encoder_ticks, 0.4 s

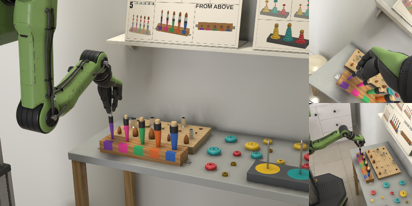R joints -9 -4 121 -72 -5, 434 -134 154, 5 0 -100, 100 6 5, 3, tips 15 38 124, 23 54 125, 7 57 125, -10 43 56. Torso joints 861. Base. Camera -969 -985 707, 85 42 -31, 43 -90 -3
1946,2008,3424,1227,1988,3,15,38,124,23,54,125,7,57,125,-10,43,56,861,0,0,2048

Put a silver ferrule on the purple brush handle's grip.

1947,2009,3426,1225,1988,7,15,35,125,24,57,125,7,60,125,-10,43,56,861,0,0,2048
